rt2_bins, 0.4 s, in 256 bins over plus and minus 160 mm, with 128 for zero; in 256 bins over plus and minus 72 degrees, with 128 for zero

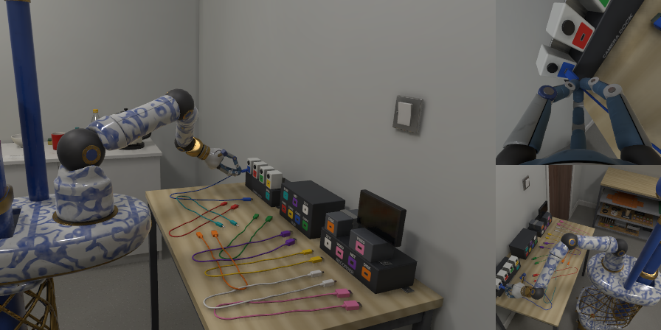R 643 398 82, 86 -8 -50, -50 4 -87, 2, tips 0 -6 147, 9 6 147, -9 5 147. Base. Camera 59 -1050 547, 38 88 -27, 92 -39 4

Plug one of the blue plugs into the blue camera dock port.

0 131 127 131 127 113 133 255 128 132 128 125 127 128 131 126 128 128 128 128
